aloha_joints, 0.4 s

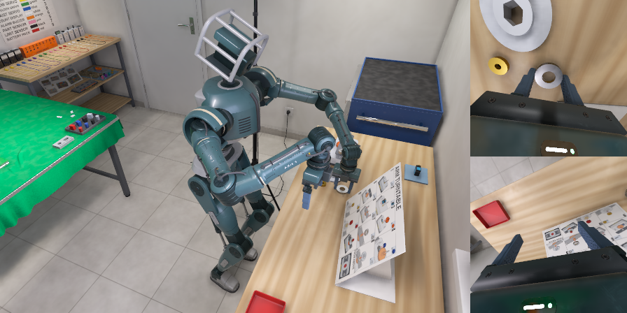R joints 88 44 -63 91 89 -115 46, 486 -252 312, 0 0 -100, 0 100 0, 110. L joints 77 27 -101 76 82 -71 -37, 518 149 14, -1 0 -100, 100 5 -1, 51. Torso joints 416. Base. Camera 669 -993 1037, -42 67 -61, 86 51 -3
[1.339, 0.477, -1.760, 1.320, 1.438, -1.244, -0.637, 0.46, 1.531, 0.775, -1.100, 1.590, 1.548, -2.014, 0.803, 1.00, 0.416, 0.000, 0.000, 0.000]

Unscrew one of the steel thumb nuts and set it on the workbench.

[1.339, 0.480, -1.759, 1.324, 1.437, -1.244, -0.637, 0.59, 1.532, 0.774, -1.100, 1.589, 1.549, -2.014, 0.803, 1.00, 0.416, 0.000, 0.000, 0.000]
